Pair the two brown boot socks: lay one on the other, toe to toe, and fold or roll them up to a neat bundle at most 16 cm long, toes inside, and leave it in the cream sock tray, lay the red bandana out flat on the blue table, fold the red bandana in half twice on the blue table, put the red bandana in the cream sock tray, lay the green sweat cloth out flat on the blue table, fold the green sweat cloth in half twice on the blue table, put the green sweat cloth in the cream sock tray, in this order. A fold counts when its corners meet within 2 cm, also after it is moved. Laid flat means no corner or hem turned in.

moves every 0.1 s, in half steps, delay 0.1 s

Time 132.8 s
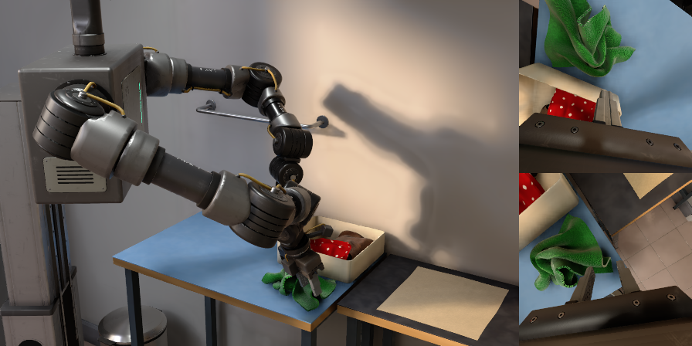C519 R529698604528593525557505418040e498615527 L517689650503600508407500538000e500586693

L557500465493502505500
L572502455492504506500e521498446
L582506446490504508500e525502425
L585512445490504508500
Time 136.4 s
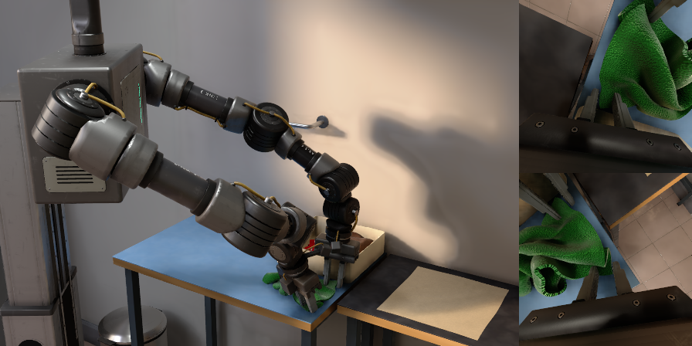C519 R528710604528593526557506418024e494621529 L546710632492600496409495542023e503606651

R502502499500500500497 L502504499500500500497
hold
R502504499500500500497 L500506500498500501497
hold
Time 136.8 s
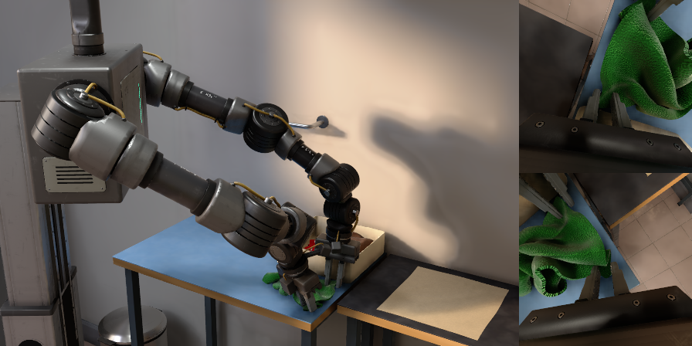C519 R528710604528592526557506418018e494621529 L546710632492600496409494542018e503606650

R501504497500500500497 L500506500500500500497
hold
R501504497498500501497 L500506500499500498497
hold
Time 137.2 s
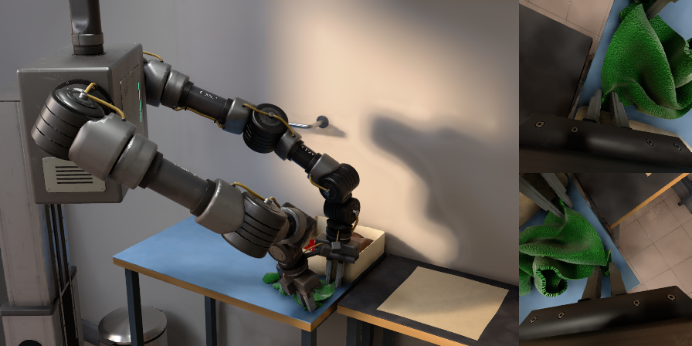C519 R528710604528592526557506418013e494621529 L546710632492600496409494542012e503606649

R502504499497500499497 L502506499500500500497
hold
R504504498500500500497 L500506500500500500497
hold
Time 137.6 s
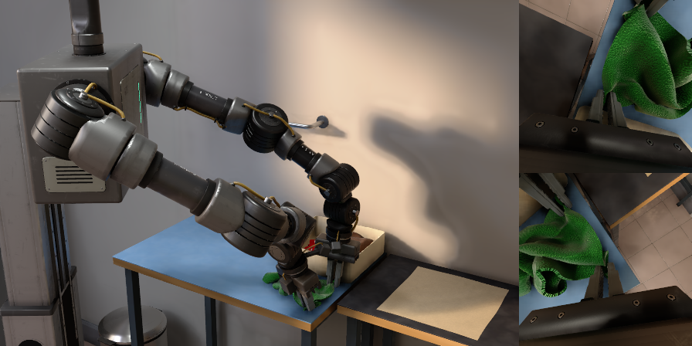C519 R528710604528592526557506418005e494621529 L546710632492600497409494542005e503606649

hold
hold
L500506500
L500506500500500500496
L500506500500500500497
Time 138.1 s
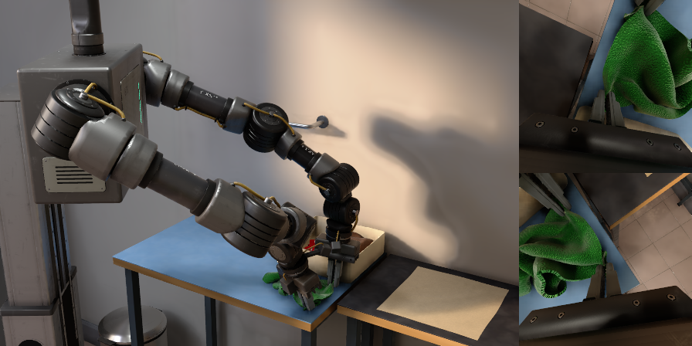C519 R528710604528592526557506418005e494621529 L546710632492600496409494542005e503606650

hold
hold
hold
L500506500498500501508
hold
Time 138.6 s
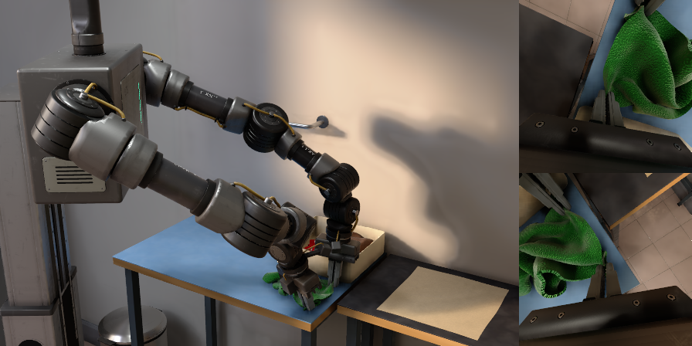C519 R528710604528592526557506418005e494621529 L547710632492600496409495542004e503606650

L498506501500500500508
hold
hold
R497486499498500501497 L496488500500500500504
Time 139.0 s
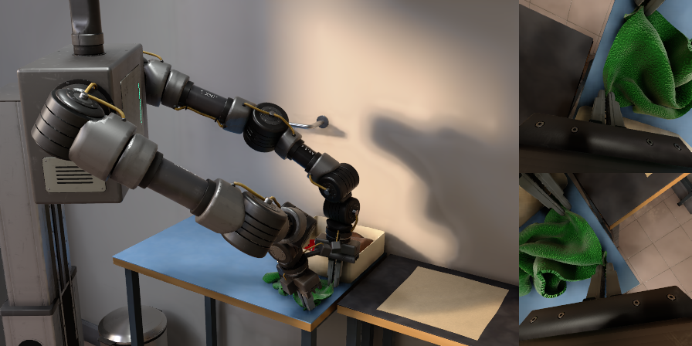C519 R528710604528592526557506418005e494621529 L547710632492600496409495542004e503606650

R493466499 L491468499
R488440498 L487440501
R482420499e520466481 L482420499498500501500
R479408491502496499500e523458471 L474408496496498502500e512430569
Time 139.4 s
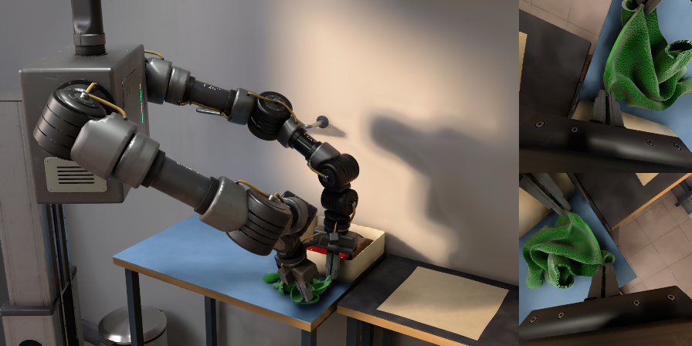C519 R526701603528593525557506418003e496619527 L545702632493600496409495542003e505600659

R477406481503488497500e522456458 L468406492493494503500e506432571
R476410464505478496500e518456434 L462408486486490504500
R474414453507468495504e512456415 L453412481480486504500
R472418444508462494500e504456396 L448416479476484504500
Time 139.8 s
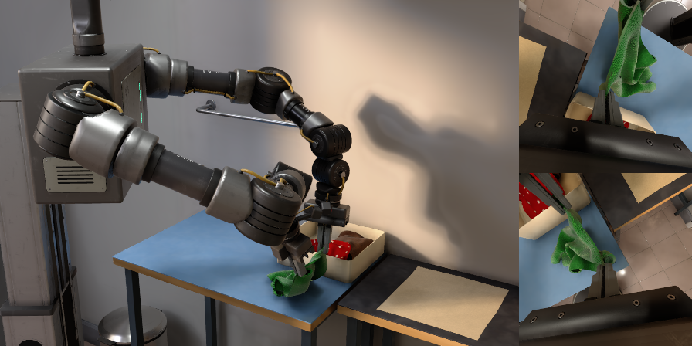C519 R521682598527591531565506425003e500610518 L538683630492599489407497538003e506587674

R473420440510460494500e496456391 L445418478474482505500
R472424438510460492500 L445422478474480506500
R469424437510458492500 L443424478474480506500
R467426436508458494500 L441426479474480505504
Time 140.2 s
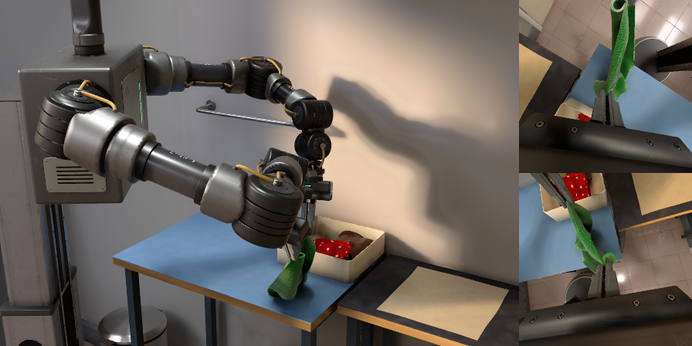C519 R516665587522587545584506447003e500601497 L526666624492595470403500526003e501581692

R465430432508458494500 L440428482476480504500
R462434429506458493500 L440430486476480506500
R462438425506460493500 L439434489478482505500
R464436439508462492500 L439436478476484504500
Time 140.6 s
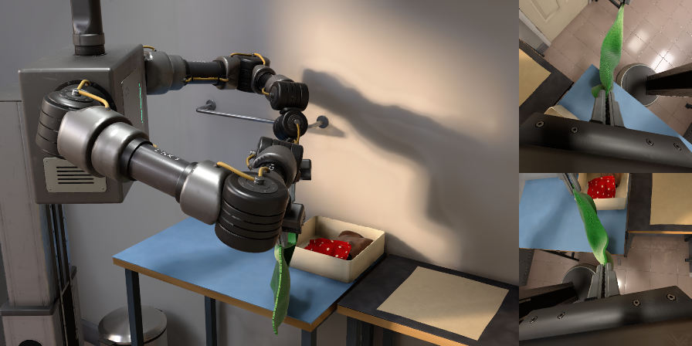C519 R509650573511583555597504474002e493593477 L514650619496588452401501512003e493580707

R465444447508464494500 L443444478478484505500e468498542
R475456461507470495500 L456456484482488503500e475492532
R482470473506480498500 L469470487486492504500e481496523
R492486486502490499500 L484486494
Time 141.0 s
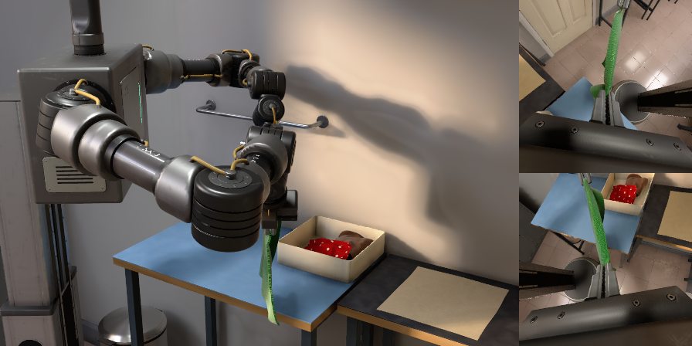C519 R502640564502579561600500497002e485586463 L503640615499580440400501502003e487579715

L497496499498498501500
hold
L502502504
hold
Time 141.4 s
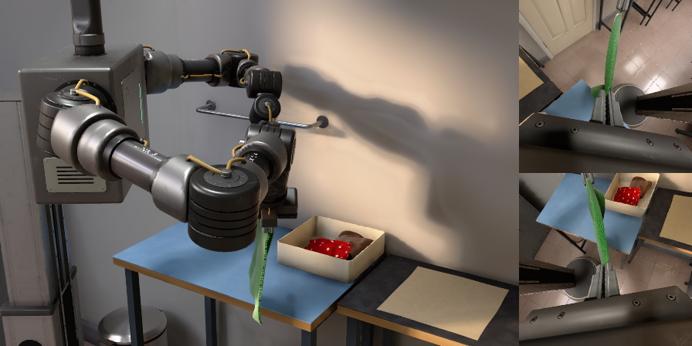C519 R502638563500579562600500500002e484585461 L502638615500579438400500500003e486579717

hold
hold
hold
hold
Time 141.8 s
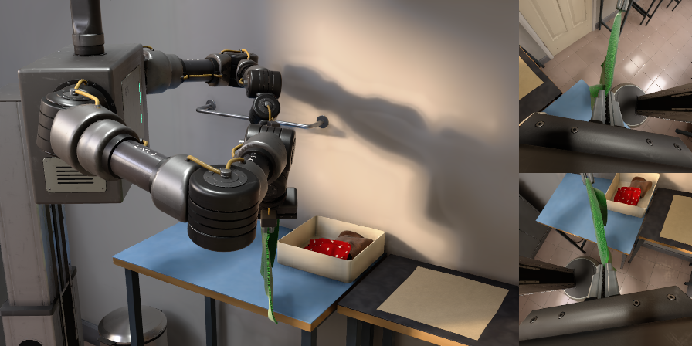C519 R501638563500578562600500500002e484585461 L501638615500579438400500500003e486579717

hold
hold
hold
hold
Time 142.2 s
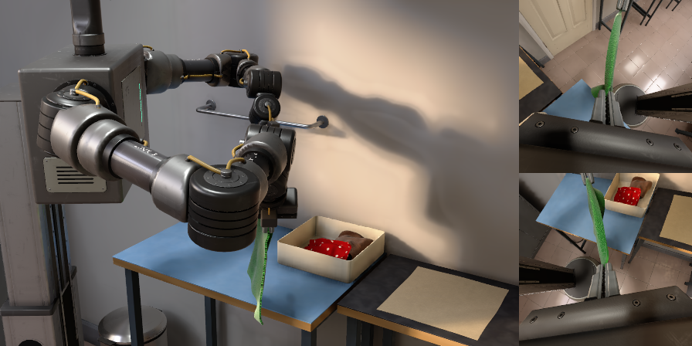C519 R502638563500579562600500500002e484585461 L501638615500579438400500500003e486579717

hold
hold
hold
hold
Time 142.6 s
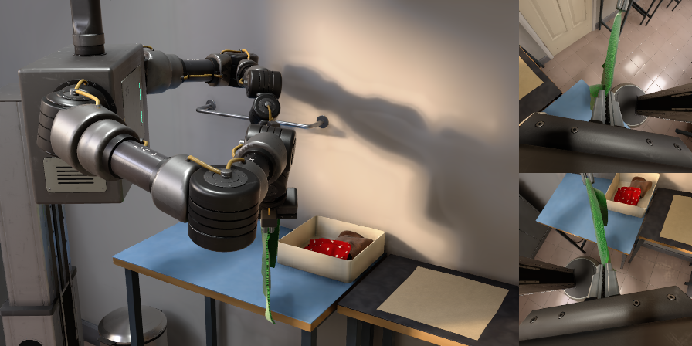C519 R502638563500578562600500500002e484585461 L501638615500579438400500500003e486579717

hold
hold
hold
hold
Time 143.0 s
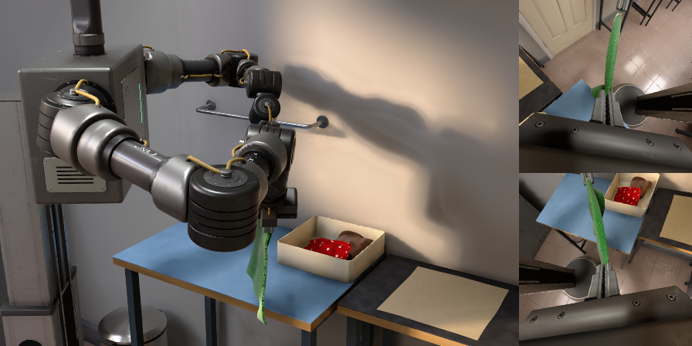C519 R502638563500578562600500500002e484585461 L501638615500579438400500500003e486579717

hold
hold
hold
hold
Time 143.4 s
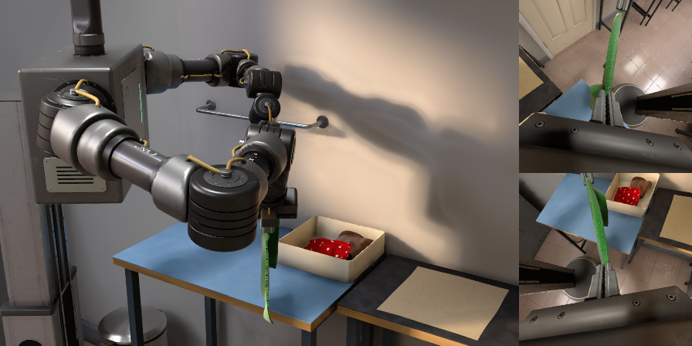C519 R502638563500578562600500500002e484585461 L501638615500579438400500500003e486579717

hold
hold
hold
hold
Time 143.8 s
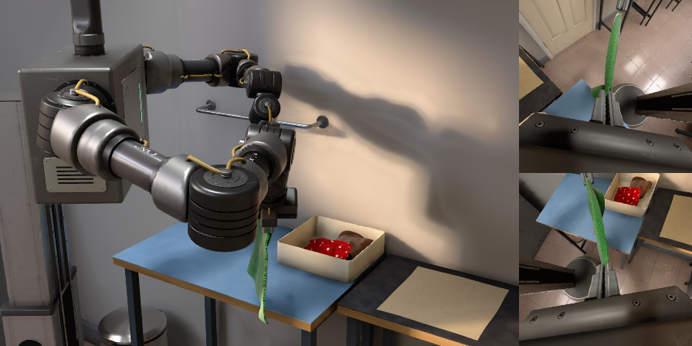C519 R502638563500578562600500500002e484585461 L501638615500579438400500500003e486579717

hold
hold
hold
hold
